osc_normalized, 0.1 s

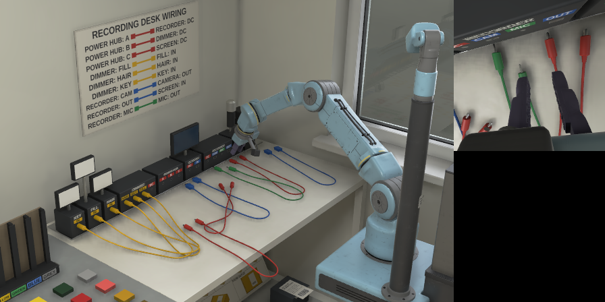R 774 -172 73, 45 -3 -89, -6 -100 0, 24. Base. Camera -686 1710 1155, 57 -71 -41, -78 -62 1

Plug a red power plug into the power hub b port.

[0.000, 0.000, 0.000, 0.000, 0.000, 0.000, 0.32, -0.001, -0.062, 0.000]
